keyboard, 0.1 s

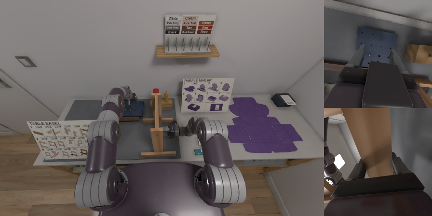R -33 814 395, -100 1 -2, 1 100 0, 70. L -250 796 669, -2 92 38, 100 1 3, 72. Base. Head -1 53. Camera 922, 0 80 60, 100 0 0

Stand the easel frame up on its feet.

R> f1 x10 L> a5 f10 s6 q1 x23
